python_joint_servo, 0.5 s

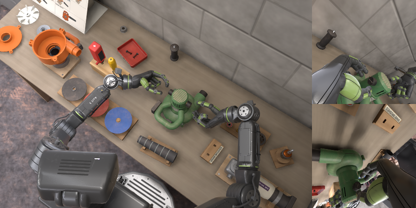R joints 61 32 -56 69 112 -90 147, 521 -74 153, 8 98 -18, -60 -10 -79, 32, tips 15 23 124, 23 70 125, 6 70 125, -10 40 66, -22 40 59. L joints 17 26 -14 91 -82 46 -155, 526 99 147, -5 -100 -8, -99 4 9, 32, tips 15 -23 124, 24 -71 125, 6 -70 125, -10 -40 66, -21 -39 59. Torso joints 447. Base. Camera 93 -218 1363, 27 23 -93, 54 -84 -5
right.servo_j([1.059, 0.560, -0.969, 1.213, 1.949, -1.566, 2.557])
right.gripper.move(0.032)
right.move_thumb(0.015, 0.023, 0.124)
right.move_index(0.023, 0.070, 0.125)
right.move_middle(0.006, 0.070, 0.125)
right.move_ring(-0.010, 0.040, 0.066)
right.move_little(-0.022, 0.040, 0.059)
left.servo_j([0.296, 0.459, -0.240, 1.596, -1.438, 0.805, -2.704])
left.gripper.move(0.032)
left.move_thumb(0.015, -0.023, 0.124)
left.move_index(0.024, -0.071, 0.125)
left.move_middle(0.006, -0.070, 0.125)
left.move_ring(-0.010, -0.040, 0.066)
left.move_little(-0.021, -0.039, 0.059)
torso.move(0.447)
base.move(0.000, 0.000, 0.000)

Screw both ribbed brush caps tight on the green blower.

right.servo_j([1.184, 0.737, -1.093, 1.777, 1.326, -1.340, 2.552])
left.servo_j([0.321, 0.761, -0.283, 1.883, -1.727, 0.854, -2.417])
left.move_middle(0.006, -0.071, 0.125)
